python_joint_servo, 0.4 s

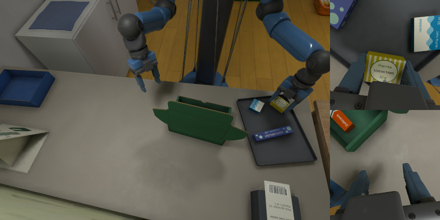R joints 5 3 115 15 -103 -54, 493 -196 171, 27 23 -93, 79 -60 9, 60. L joints 28 -5 103 9 -93 -64, 396 341 39, 14 -11 -98, -60 -80 0, 61. Torso joints 757. Base. Camera 877 21 719, -45 -20 -87, -26 96 -9
right.servo_j([0.090, 0.052, 2.016, 0.262, -1.796, -0.935])
right.gripper.move(0.060)
left.servo_j([0.482, -0.096, 1.790, 0.160, -1.619, -1.115])
left.gripper.move(0.061)
torso.move(0.757)
base.move(0.000, 0.000, 0.000)

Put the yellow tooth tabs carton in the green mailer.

right.servo_j([0.090, 0.053, 2.014, 0.262, -1.796, -0.935])
left.servo_j([0.356, -0.082, 1.972, 0.145, -1.787, -0.913])
left.gripper.move(0.060)
